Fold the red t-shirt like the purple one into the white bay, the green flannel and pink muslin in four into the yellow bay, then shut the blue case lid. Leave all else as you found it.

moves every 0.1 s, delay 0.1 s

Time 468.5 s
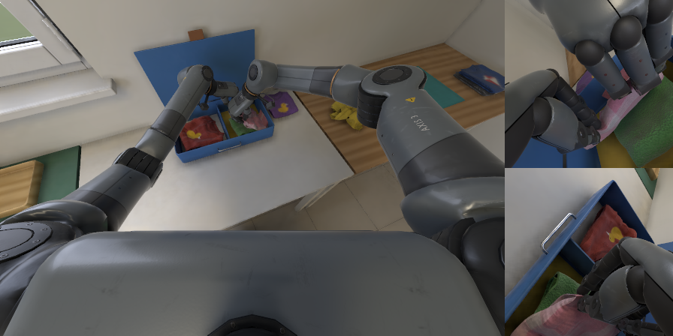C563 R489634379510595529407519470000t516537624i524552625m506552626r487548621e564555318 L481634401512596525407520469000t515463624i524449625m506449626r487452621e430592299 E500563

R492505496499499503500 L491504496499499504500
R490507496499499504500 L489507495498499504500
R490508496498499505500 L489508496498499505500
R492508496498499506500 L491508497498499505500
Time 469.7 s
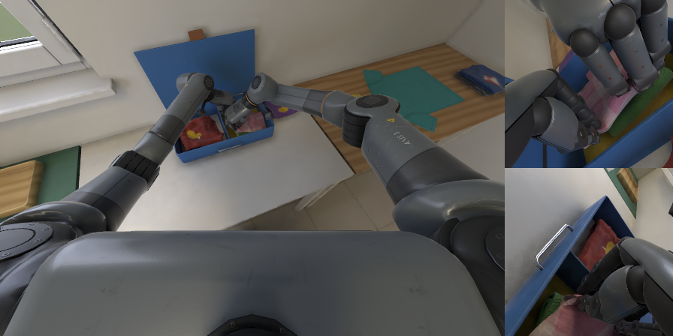C563 R482642376491597523407499464000t515537624i524552625m506552626r487548621e562567315 L473642398499598520406506466000t515463624i524449625m506449626r487452621e428593297 E500563

Rt505531485m500488493 L500500500m500511494
Rt504522491i499489495m500494496r500505501 Lt505475490i499510496m500505496r500495500
Rt502503498i501506500m500508499r499510500 Lt503495497i500496499m500491500r499490500
R501499500t501490500i501514500m500515499r498522502 Lt502510499i501485500m500487499r498479502
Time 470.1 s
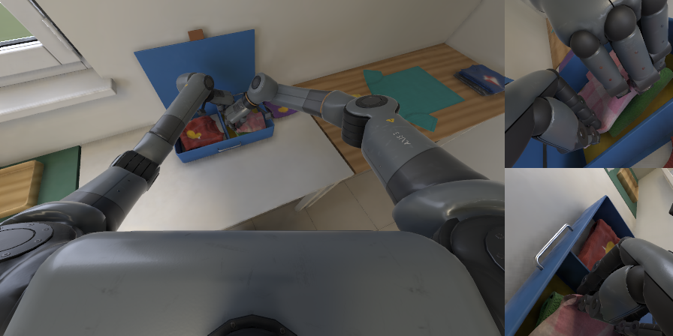C563 R482642376491597523407499464000t515538623i524553625m506553626r487550621e561567315 L473642398499598520406506466000t515462624i524448625m506448626r487450621e428593297 E500563

Rt501486500i501515500m500514499r499517501 L500499500t502514499i502484500m500488499r499484501
Rt500485501i501512499m500510499r499510499 Lt501516500i501485499m500489499r499490499
Rt500493501i500505500 Lt500507500i501494499m500494499
Rt500499500m500501500 Li500499500m500497500
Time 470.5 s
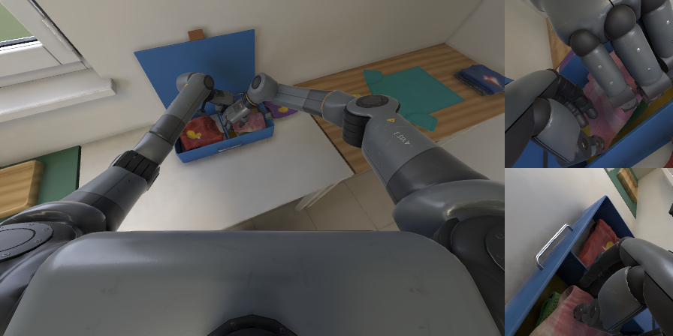C563 R482642376491597523407499464026t517525623i525568624m506568624r486568621e562567315 L473642398499598520406506466026t517475623i525432625m506433624r486433621e428593297 E500563

hold
hold
R500499500 L501499500
Lt500499500
R501499500
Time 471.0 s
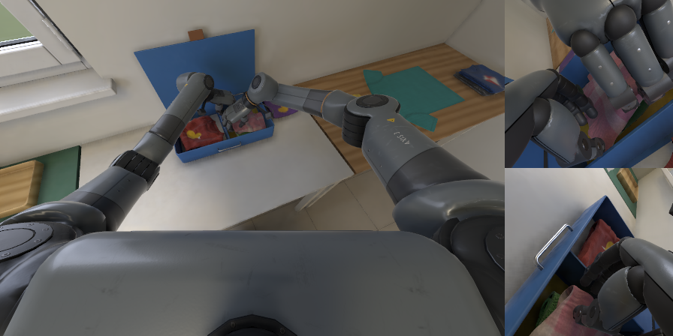C563 R482642376491597523407499464026t517526623i525568625m506568625r486568621e562567315 L473642398499598520406506466027t517475623i525432625m506431625r486432621e428593297 E500563

R501499500 L500499500
hold
R500499500 L500499500
R500499500 L500499500
R501499500
